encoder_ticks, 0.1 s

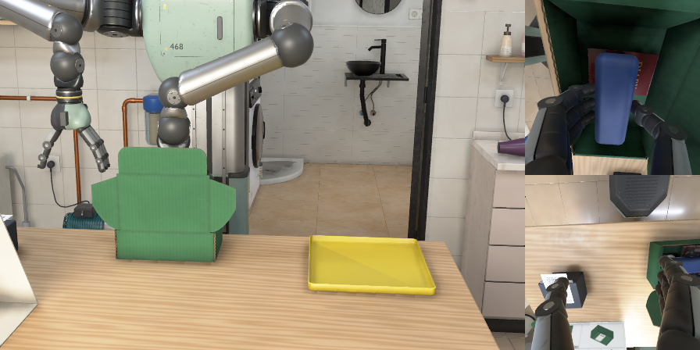R joints 108 53 -117 125 -73 1 68, 424 -256 195, 0 0 -100, -4 100 0, 126, tips 0 -76 145, 23 74 146, 0 74 146, -23 74 146. L joints 84 9 -111 91 -65 -6 -7, 465 -16 63, -1 -6 -100, 100 2 -1, 47, tips 0 33 145, 23 -31 146, 0 -31 146, -23 -31 146. Torso joints 894. Base. Camera 2025 313 595, -97 -7 -25, -7 100 1
3275,2650,714,3475,1212,2062,2821,126,0,-76,145,23,74,146,0,74,146,-23,74,146,3003,2149,787,3083,1312,1982,1968,47,0,33,145,23,-31,146,0,-31,146,-23,-31,146,894,0,0,2048

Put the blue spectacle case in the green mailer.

3280,2651,716,3477,1208,2067,2822,126,0,-76,145,23,74,146,0,73,147,-23,74,147,2997,2142,769,3073,1332,1979,1965,32,0,15,140,23,-21,144,0,-21,144,-23,-21,144,891,0,0,2048
